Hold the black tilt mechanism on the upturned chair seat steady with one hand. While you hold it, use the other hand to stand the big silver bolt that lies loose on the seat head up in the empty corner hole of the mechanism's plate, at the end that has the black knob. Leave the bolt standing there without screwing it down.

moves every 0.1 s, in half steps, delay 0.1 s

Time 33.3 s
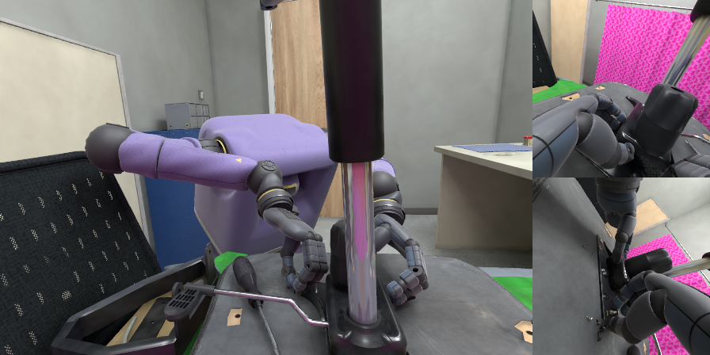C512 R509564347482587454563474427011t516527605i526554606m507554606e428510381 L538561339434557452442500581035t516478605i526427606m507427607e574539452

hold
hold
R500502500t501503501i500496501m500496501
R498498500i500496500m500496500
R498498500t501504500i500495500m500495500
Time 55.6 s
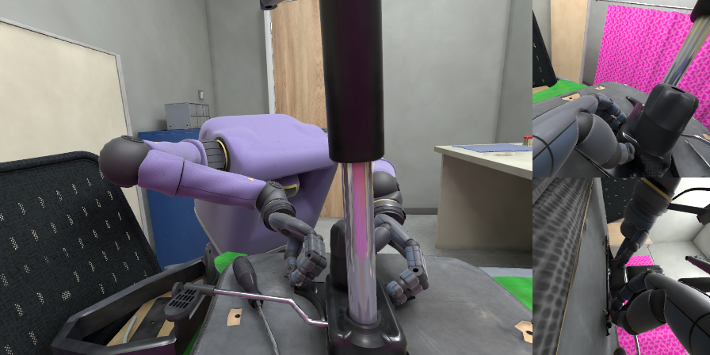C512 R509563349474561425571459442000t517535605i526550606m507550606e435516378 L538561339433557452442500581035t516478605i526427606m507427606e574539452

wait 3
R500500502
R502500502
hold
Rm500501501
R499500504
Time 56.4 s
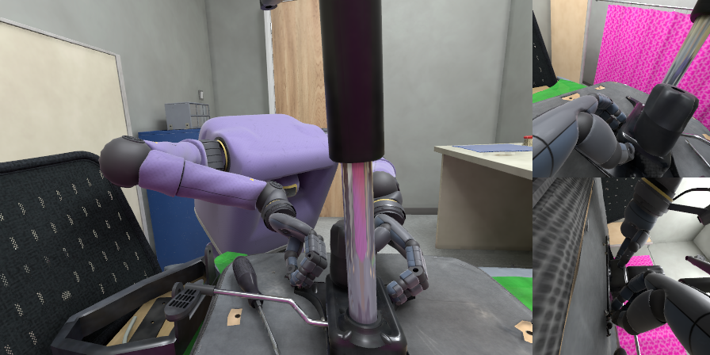C512 R509564349474561425571459442000t517536605i526551606m507551606e435516378 L538561339433557452442500581035t516478605i526427606m507427606e574539452

R501500504
R501500506e508496499
hold
R501498504
Rt501501500i500498499m500499500
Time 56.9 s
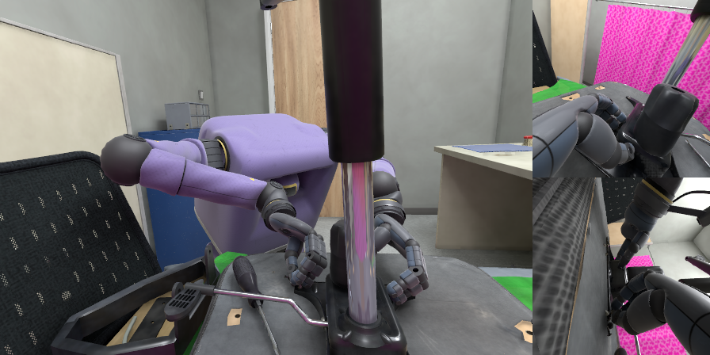C512 R510564350474561425571459442000t517536605i526551607m507551607e436516378 L538561339434557452442500581035t516478605i526427606m507427606e574538452

hold
R500498502
hold
hold
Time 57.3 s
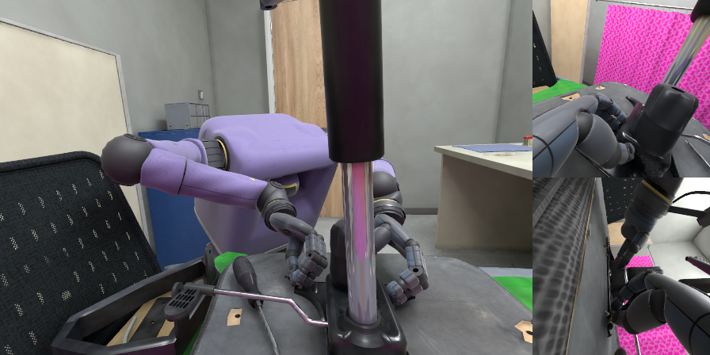C512 R510564350474561425571459442000t517536605i526551607m507551607e436516378 L538561339433557452442500581035t516478605i526427606m507427606e574538452

R499498504
R499498506
R501498506
R501498506
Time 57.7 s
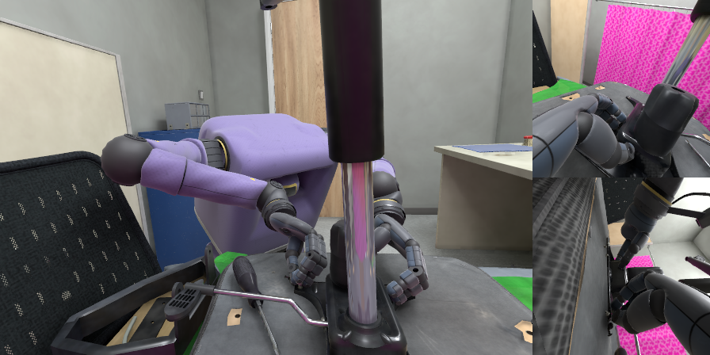C512 R510564350475561425571459442000t517536605i526551607m507551607e436516378 L538561339433557452442500581035t516478605i526427606m507427606e574538452

hold
R499498506i500498499
R501498506
R501498506
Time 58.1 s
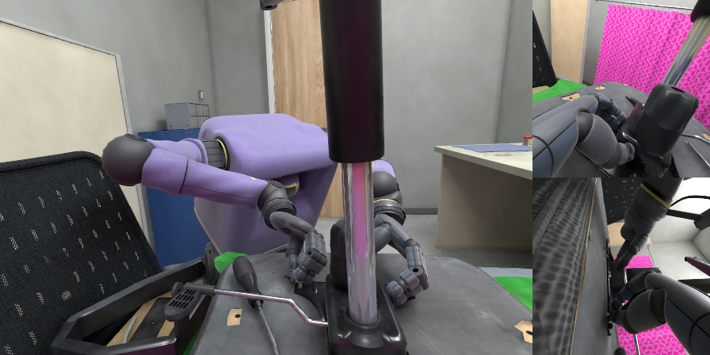C512 R510563351474561425571459442000t518536605i526551607m507551607e437516378 L538561339433557452442500581035t516478605i526427606m507427606e574538452

hold
hold
hold
Rt499500500
Rt499496500i500500499m500501499
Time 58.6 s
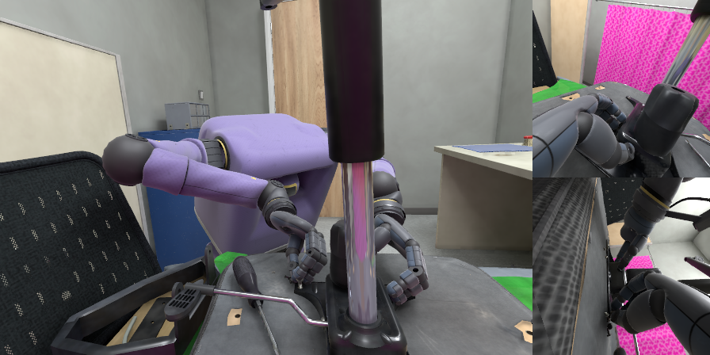C512 R510563351474561425571459442000t518536605i526551607m507551607e437516378 L538561339433557452442500581035t516478605i526427606m507427606e574538452

Rt499492501i500503500m500503500
Rt499491500
Rm500503500
Rt500496500i500501500m500502500
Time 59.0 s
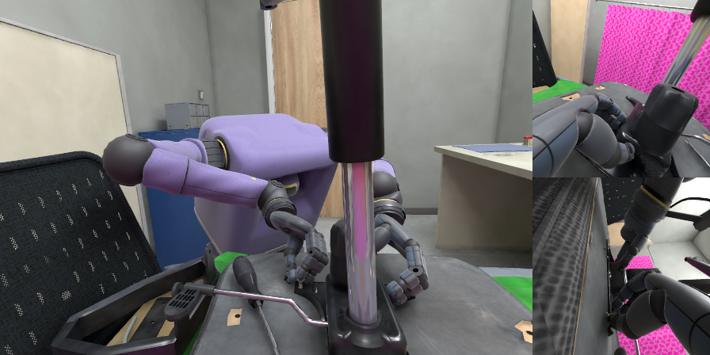C512 R510564351474561425571459442009t516529606i526554607m507554607e437516378 L538561339433557452442500581035t516478605i526427606m507427606e574538452

hold
hold
R500496502t501498501
hold
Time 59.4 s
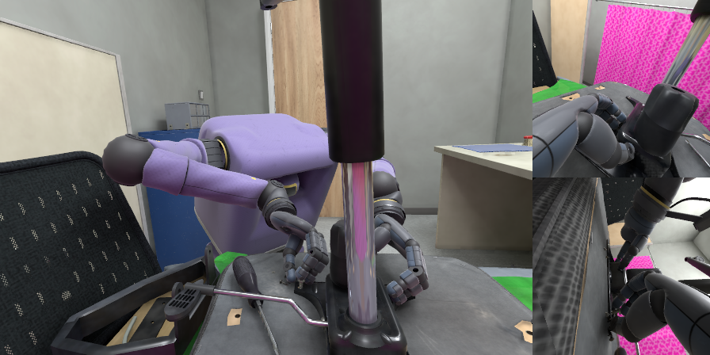C512 R510564351474561425571459442012t516527605i526555607m507555607e437516378 L538561339433557452442500581035t516478605i526427606m507427606e574538452

R502494502t501498500
R502494502t501498500m500499500
R503490505t501498500
R503486507t501500500
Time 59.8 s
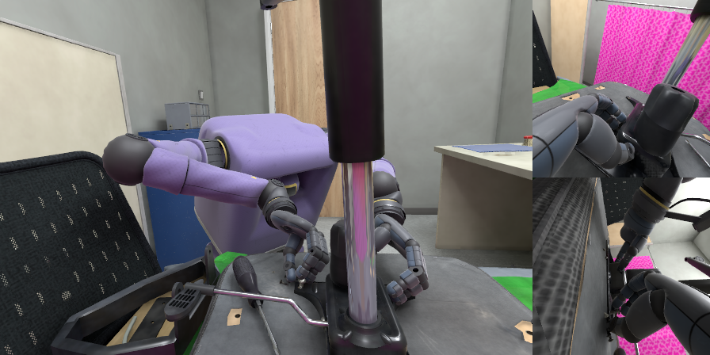C512 R510563351474561425571459442013t517526606i526554607m507554607e437516378 L538561339433557452442500581035t516478605i526427606m507427606e574538452

R503482509t500501500
R502476511
R502472512
R502470512
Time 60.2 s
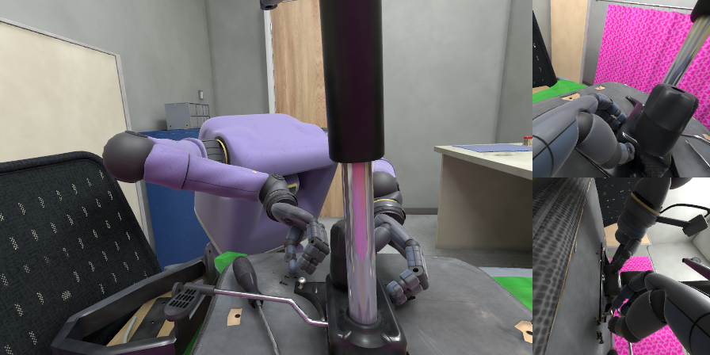C512 R511559353474561425571459442012t517526606i526554607m507554607e437514378 L538561339433557452442500581035t516478605i526427606m507427606e574538452

R500474510e506482503
R501480508e502490500
R501488506e504498499
Re502502498
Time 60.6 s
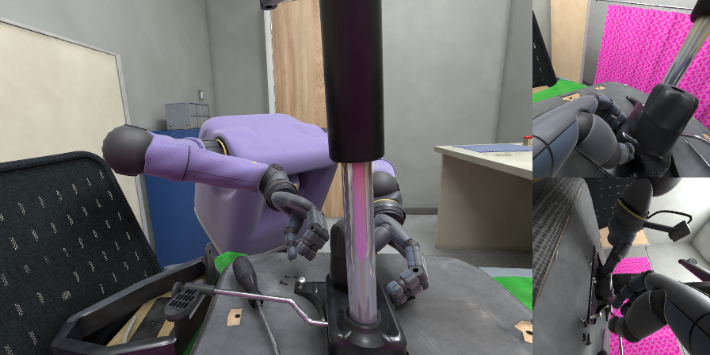C512 R511555355475561425571459442012t517526606i526554607m507554607e437511379 L538561339433557452442500581035t516478605i526427606m507427606e575539452

hold
hold
hold
hold
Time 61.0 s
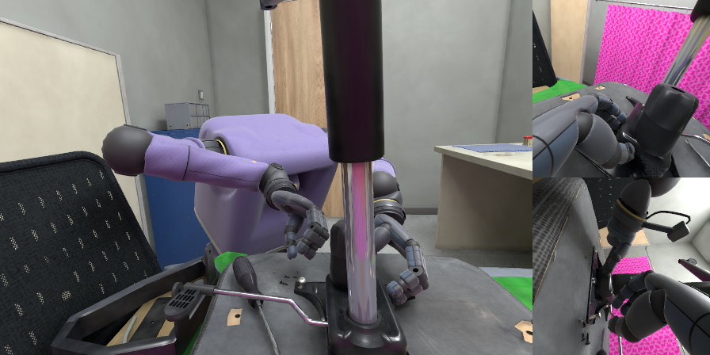C512 R511555355474561425571459442012t517526606i526554607m507554607e437511379 L538561339433557452442500581035t516478605i526427606m507427606e574539452

hold
R496496499508504499500
R492494497517510497500
R487494494523516494500
R483496493527518494500
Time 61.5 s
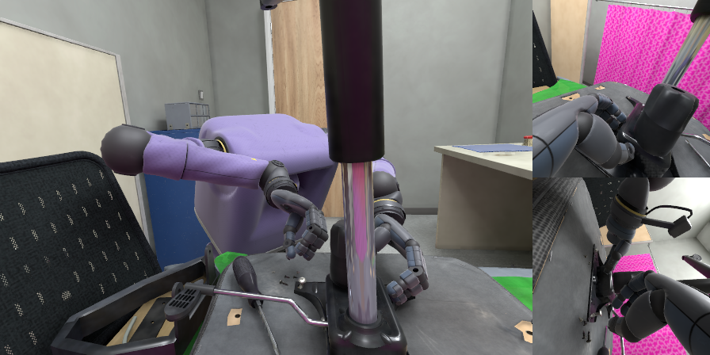C512 R510555354473566430568462437012t517526606i526554607m507554607e436511379 L538561339433557452442500581035t516478605i526427606m507427606e574539452

R479496490530520493500
R477496490532520493500
R477498490532520493500e483492505
R479500490532520493500e489494504
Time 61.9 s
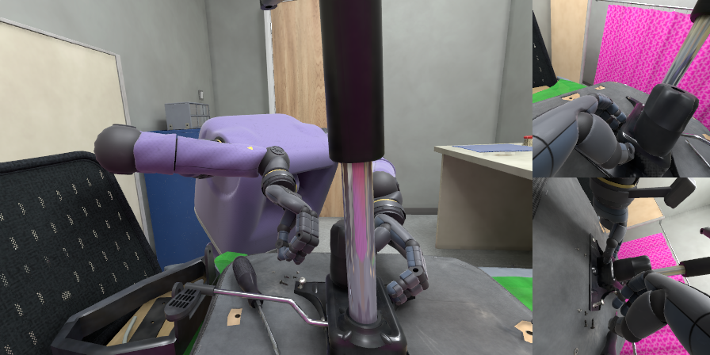C512 R506555353468581451556474421012t517526606i526554607m507554607e432511380 L538561339433557452442500581035t516478605i526427606m507427606e574539452

R481504491529520495500
R483508491529520495500
R487508494529518495500
R489510494525516494500
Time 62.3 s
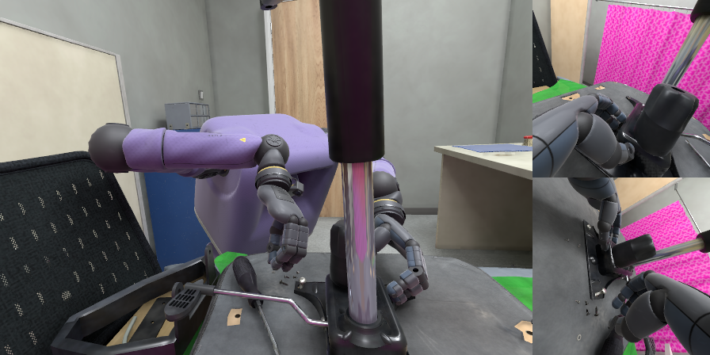C512 R502557351467591476542491410012t517526606i526554607m507554607e430511381 L538561339433557452442500581035t516478605i526427606m507427606e574539452

R491512494519512495500
R494510497515510496500
R498506502508506499500
R500502502
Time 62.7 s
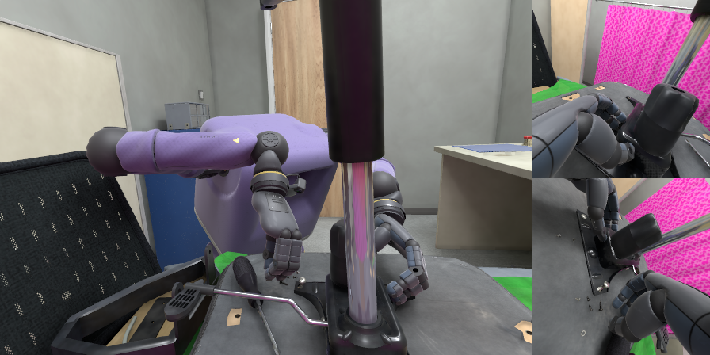C512 R500560350469595494533505406012t517526606i526554607m507554607e429512381 L538561339434557452442500581035t516478605i526427606m507427606e574539452

R500498502500500500500
hold
hold
R500506502
R498512502
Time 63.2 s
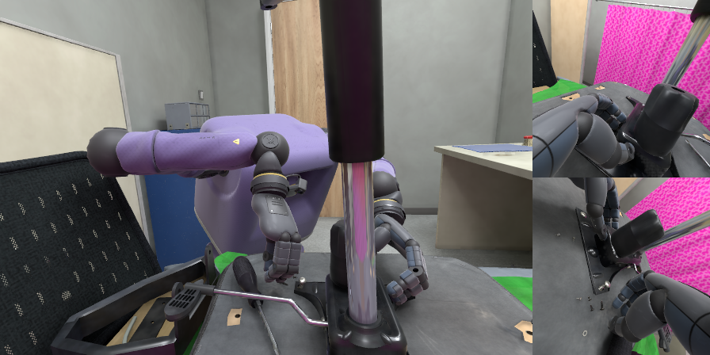C512 R500560350469595495532506406012t517526606i526554607m507554607e429512381 L538561339434557452442500581035t516478605i526427606m507427606e574539452

R497514504
R499510504
R501508504
R503504507
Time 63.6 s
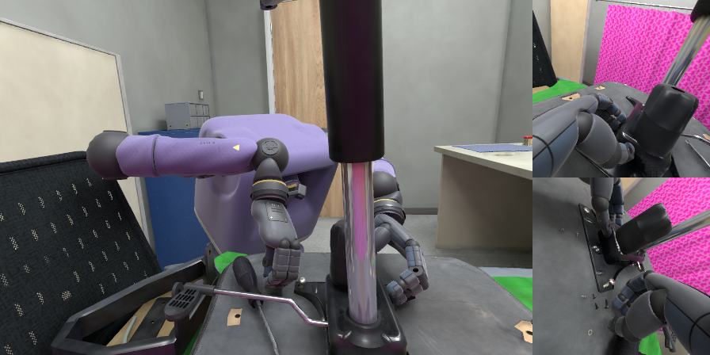C512 R499563351469595495532506406012t517526606i526554606m507554606e429514380 L538561339434557452442500581035t516478605i526427606m507427606e574539452

R503502509m500501500
R503502509
R502502511
R500502510
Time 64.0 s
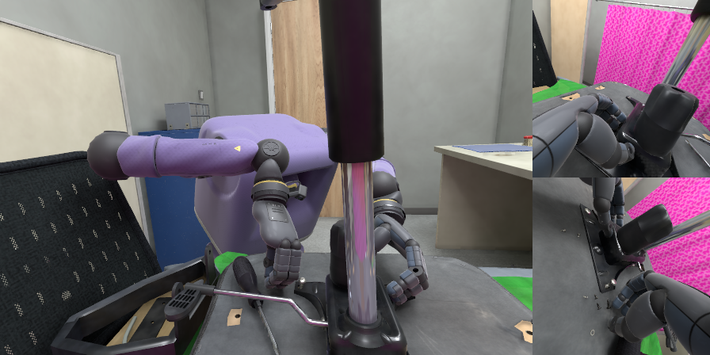C512 R500563351470595495532505405012t517526606i526554606m507554606e429514380 L538561339434557452442500581035t516478605i526427606m507427606e574539452

R500502510
R500502510
R502502511
R502502511
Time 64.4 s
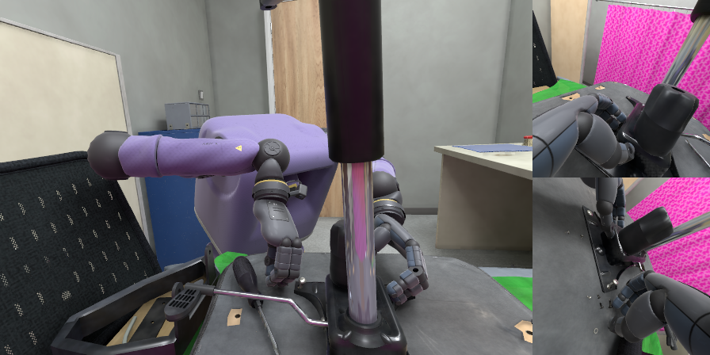C512 R500563353470595495532505405013t517526606i526554606m507554606e429514380 L538561339433557452442500581035t516478605i526427606m507427606e574539452

R503502509
Ri500500501
R501502506
R503502507
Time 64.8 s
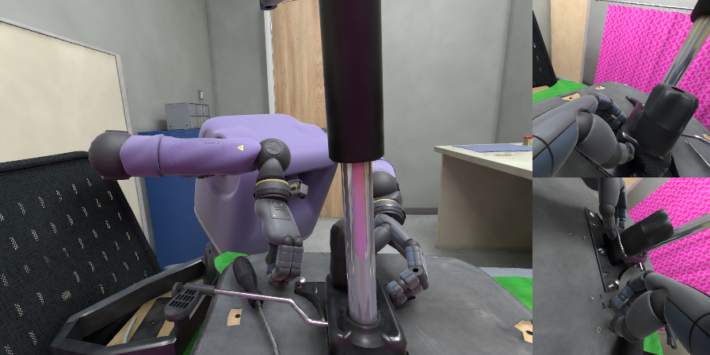C512 R501563353470595495532505405013t517526606i526554606m507554606e430514380 L538561339433557452442500581035t516478605i526427606m507427606e574539452

hold
R501502506
hold
hold
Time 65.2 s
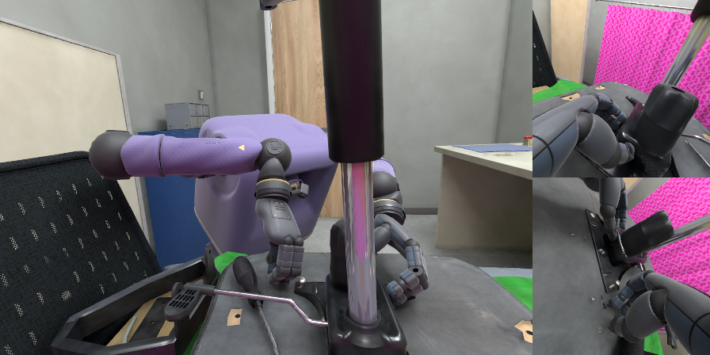C512 R501563354470595495532505405012t517526606i526554606m507554606e430513380 L538561339433557452442500581035t516478605i526427606m507427606e574539452

hold
R501502504
R503502505
R503500505
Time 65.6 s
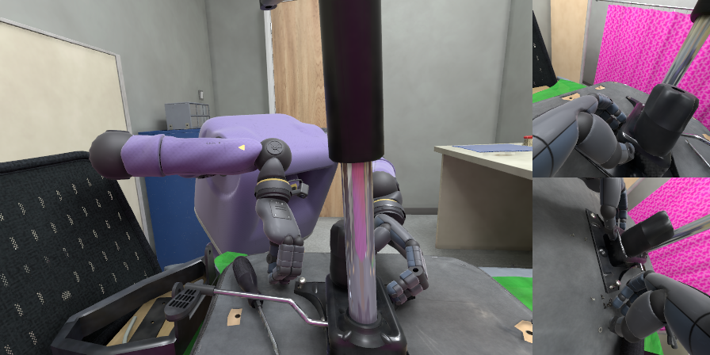C512 R501563354470595495532505405012t517526606i526554607m507554607e430513380 L538561339434557452442500581035t516478605i526427606m507427606e574539452

R505500505
R507500505
R508500503
R506500503
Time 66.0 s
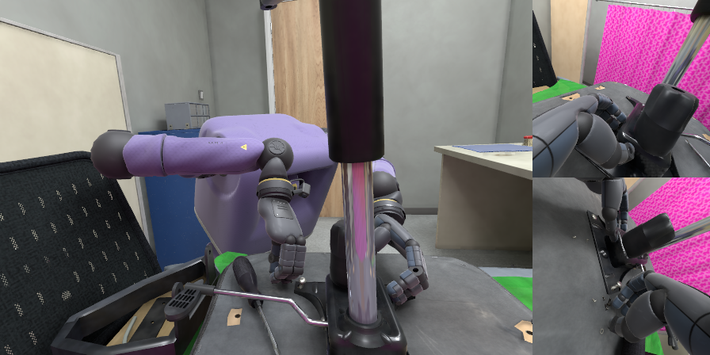C512 R502563354469595495532505405012t517526606i526554606m507554606e431513380 L538561339434557452442500581035t516478605i526427606m507427606e574539452

R506500503
R506498503
hold
Ri500501501
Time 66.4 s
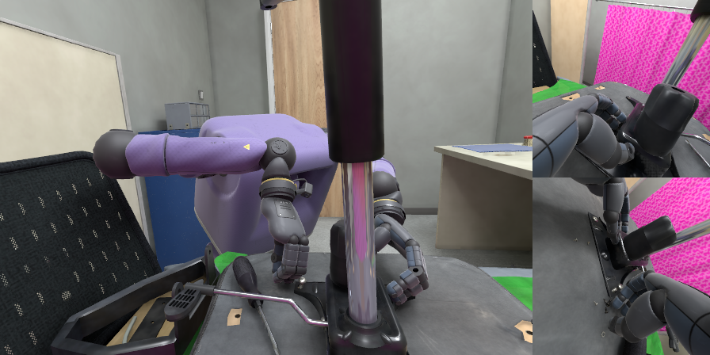C512 R503563354469595495532505405012t517526606i526554606m507554606e432513379 L538561339433557452442500581035t516478605i526427606m507427606e574539452

R502498502
hold
hold
hold
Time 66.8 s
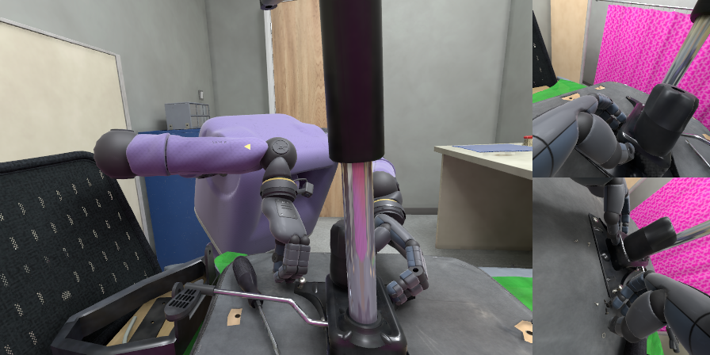C512 R504563354469595495532506406012t517526606i526554606m507554606e433513379 L538561339433557452442500581035t516478605i526427606m507427606e574539452

R500494502i500502501
R500490502e506490501
R500482502i500501500
R502478502
